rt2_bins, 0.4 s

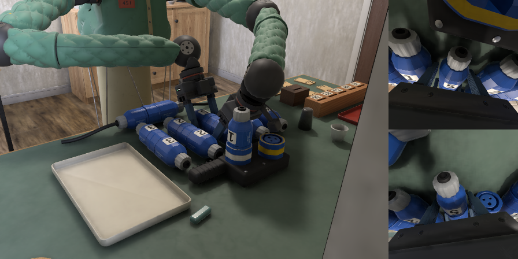R 836 -26 788, 49 9 -87, -20 98 -1, 66. L 922 -8 789, -49 -10 -87, 19 -98 0, 68. Camera 1604 -447 1205, -80 40 -45, 44 90 2

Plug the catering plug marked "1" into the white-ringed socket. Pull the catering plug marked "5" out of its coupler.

0 128 128 127 127 128 128 196 128 128 127 126 128 128 189
